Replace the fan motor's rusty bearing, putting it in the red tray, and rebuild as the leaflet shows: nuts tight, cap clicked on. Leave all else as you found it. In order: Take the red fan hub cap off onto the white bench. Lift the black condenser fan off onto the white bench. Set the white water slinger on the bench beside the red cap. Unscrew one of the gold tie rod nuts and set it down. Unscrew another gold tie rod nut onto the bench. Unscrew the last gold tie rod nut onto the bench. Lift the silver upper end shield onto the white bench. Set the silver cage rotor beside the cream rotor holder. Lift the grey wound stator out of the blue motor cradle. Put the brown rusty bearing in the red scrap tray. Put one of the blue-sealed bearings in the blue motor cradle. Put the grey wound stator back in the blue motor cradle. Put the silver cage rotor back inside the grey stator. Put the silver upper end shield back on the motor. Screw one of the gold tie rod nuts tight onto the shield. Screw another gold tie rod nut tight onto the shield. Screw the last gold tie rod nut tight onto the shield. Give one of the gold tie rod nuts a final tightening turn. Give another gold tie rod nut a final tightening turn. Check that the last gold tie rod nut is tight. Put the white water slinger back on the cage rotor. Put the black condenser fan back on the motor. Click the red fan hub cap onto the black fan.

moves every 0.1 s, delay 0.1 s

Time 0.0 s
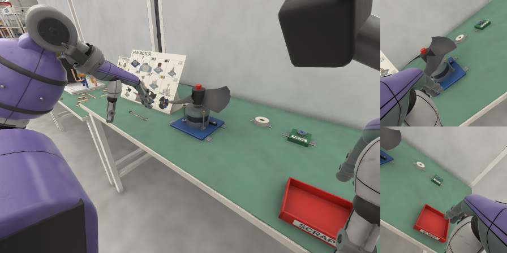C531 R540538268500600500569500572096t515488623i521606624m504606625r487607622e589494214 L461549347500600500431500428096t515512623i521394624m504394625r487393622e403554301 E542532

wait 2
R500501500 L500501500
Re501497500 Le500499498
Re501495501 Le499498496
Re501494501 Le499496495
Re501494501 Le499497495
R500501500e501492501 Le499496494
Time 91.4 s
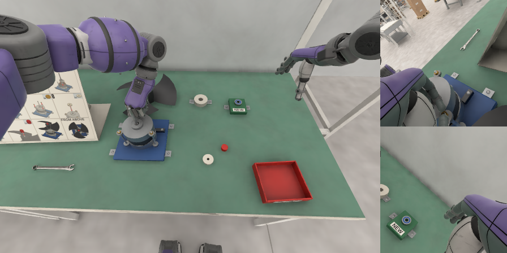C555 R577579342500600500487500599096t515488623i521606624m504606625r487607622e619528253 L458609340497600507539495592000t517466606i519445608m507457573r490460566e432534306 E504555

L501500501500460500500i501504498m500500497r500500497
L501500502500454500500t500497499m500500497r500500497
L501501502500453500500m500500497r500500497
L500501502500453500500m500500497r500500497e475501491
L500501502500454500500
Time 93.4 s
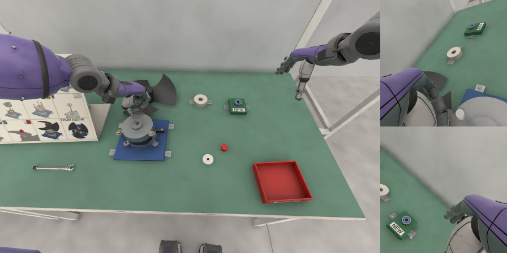C555 R577579342500600500487500599096t515488623i521606624m504606625r487607622e618528253 L457608342501600492443494418000t517465606i519445608m507455566r490459558e393522283 E504555

L499501498500464500500
L499500498500457500500
L499500498500453500500e510512511
L499500498501452500500
L500500498501452500500e523508522
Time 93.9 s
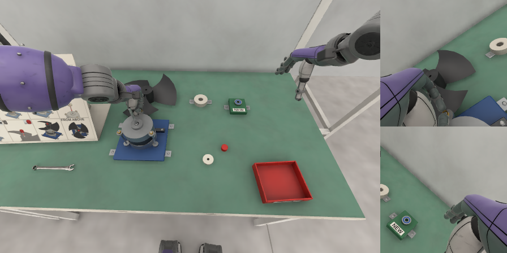C555 R577579342500600500487500599096t515488623i521606624m504606625r487607622e619528253 L457608342507600496519495402000t517466606i519445608m507455566r490459558e397528287 E504555

L500501497500452501500
L501501498499452501500
L501501498499453501500e531509523
L501500498499452500500
L502500498499453500500
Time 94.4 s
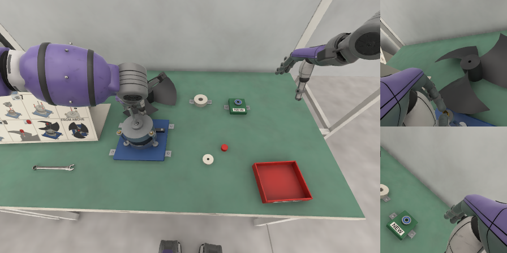C555 R577579342500600500487500599096t515488623i521606624m504606625r487607622e618528253 L456608341508600503586494450000t517466606i519445608m507455566r490459558e411532297 E504555

L502500498499453501500e529511514
L502500498499454501500
L502500499499460501500
L502501499499470500500
L501501499499484500500
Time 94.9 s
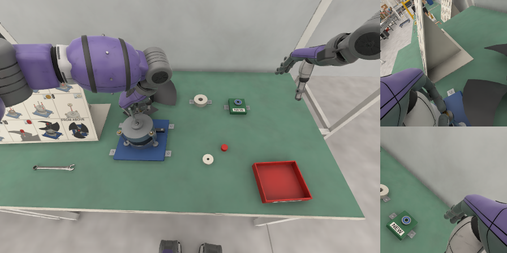C555 R577580342500600500487500599096t515488623i521606624m504606625r487607622e618528253 L457608340504600507599495516000t517466607i519446608m507455566r490459558e422538302 E504555

hold
hold
L501500500
L500498500
L500496500
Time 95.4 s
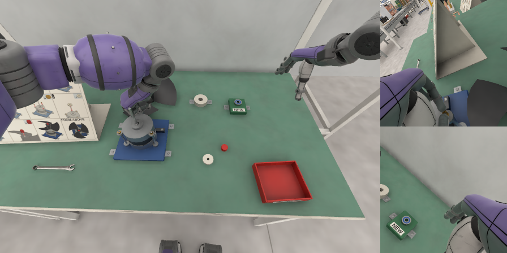C555 R577579342500600500487500599096t515488623i521606624m504606625r487607622e618528253 L457608340503600506597495525000t517466607i519446608m507455566r490459558e423539302 E504555

L500494500
L500493500
L500492500t501496497i500502499r500499500
L501490500500501500500e499492501
L506487500500506500500e500488502
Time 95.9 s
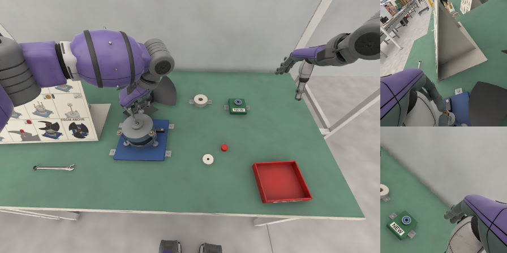C555 R577579342500600500487500599096t515488623i521606624m504606625r487607622e618528253 L457604340504600506597495524000t518465606i519445608m507455566r490458558e422536302 E504555

L512486501500513500500e503483504
L521491502500523500500e508482505
L527496503500532500500e509487505
L530499502500538500500t500498499i501504498e507491503
L530501499500540500500e503493502
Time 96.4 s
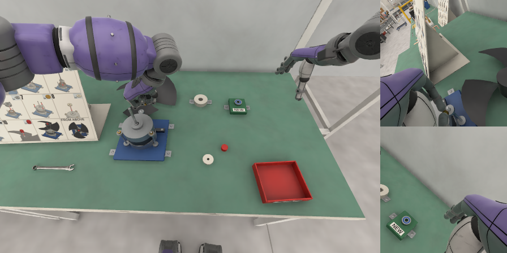C555 R577579342500600500487500599096t515488623i521606624m504606625r487607622e618528253 L468600341506600504598495480000t518465605i519444608m507455566r490458558e426529304 E504555

L527499496500541500500e498491499
L524500492500540500500e493493498
L522499490500541499500e487497495
L521501488499542499500e484499494
L520500488500541499500e484496493
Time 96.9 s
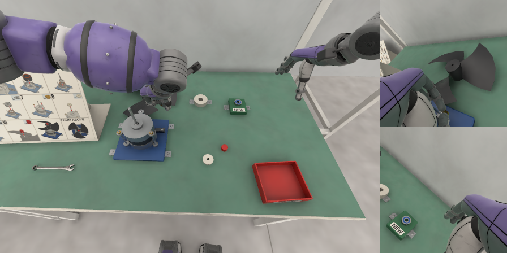C555 R577579342500600500487500599096t515488623i521606624m504606625r487607622e618528253 L480600337507600499563495423000t518465606i519445608m507455566r490458558e422526303 E504555

L520500488500542500500e485494493
L520500488500542500500e486494493
L520500488500542499500e486494493
L520501488500541499500e487494493
L520502488500541499500e491495495
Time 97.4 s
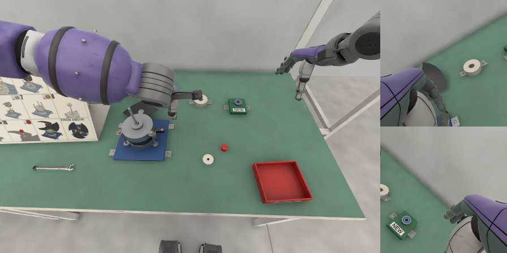C555 R577579342500600500487500599096t515488623i521606624m504606625r487607622e619528253 L491600329504600494485495401000t518465606i519445608m507455566r490458558e415523300 E504555

L519513488500539499500e496500497
L516528490499533499500
L511541494499522499500
L505553497499511500500
L501552499e509534502
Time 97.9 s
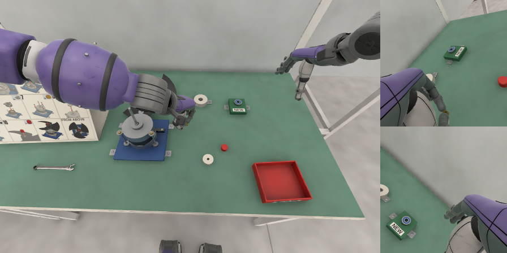C555 R577580342500600500487500599096t515488623i521606624m504606625r487607622e618528253 L498613325501600492440494420000t518465606i519445608m507455566r490458558e417531301 E504555

L500544500e508530500
L499532501e505523499
L500521501e503515499
L500513500
L500508500
